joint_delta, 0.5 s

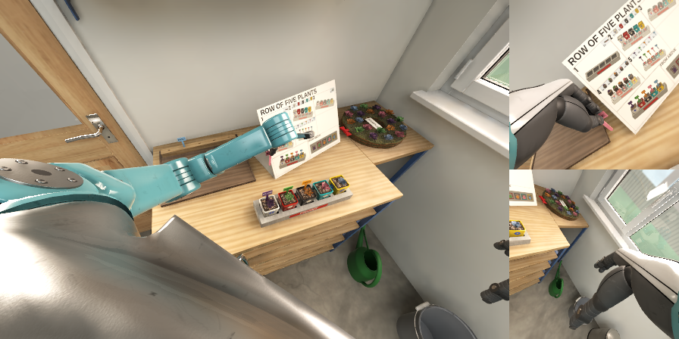R joints 25 50 -16 144 35 -113 61, 370 -291 293, 0 0 -100, 95 -31 0, 96, tips 15 -12 123, 21 106 124, 4 106 125. L joints 36 23 -38 102 0 -106 85, 510 235 181, 11 -6 -99, -61 -79 -2, 0, tips 15 -40 124, 21 -51 126, 4 -52 125. Torso joints 465. Base. Head 32 52. Camera 90 40 656, 53 33 -78, 53 -85 0

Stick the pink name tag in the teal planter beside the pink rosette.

R500500501500501501500500t500500500i500500500 L592309421306432491564500t502485494i499510496m501504498 B500500500 E500500
